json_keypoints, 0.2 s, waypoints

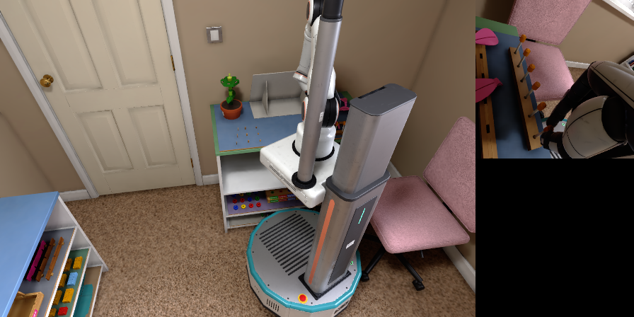R 294 -311 839, 0 0 -100, -91 -42 0, 0, tips 21 50 177, 23 79 179, 9 62 104, -14 57 93, -30 56 84. Base. Camera -574 730 1766, 64 -37 -67, -53 -85 -4
{"arm": {"points": [293.9, -311.0, 959.4, 303.2, -306.5, 839.5, 285.1, -314.9, 839.4], "thumb": [21.3, 50.3, 176.9], "index": [22.8, 79.3, 178.6], "middle": [8.8, 62.0, 104.0], "ring": [-14.2, 56.9, 92.6], "little": [-30.3, 55.9, 83.7]}, "base": [0.0, 0.0, 0.000]}

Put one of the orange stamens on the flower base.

{"arm": {"points": [294.4, -311.4, 959.9, 303.8, -306.9, 839.9, 285.6, -315.3, 839.8], "thumb": [21.4, 60.3, 175.0], "index": [23.8, 70.3, 176.7], "middle": [8.8, 62.0, 99.0], "ring": [-14.2, 56.9, 88.6], "little": [-29.4, 56.6, 80.5]}, "base": [0.2, 0.0, 0.000]}
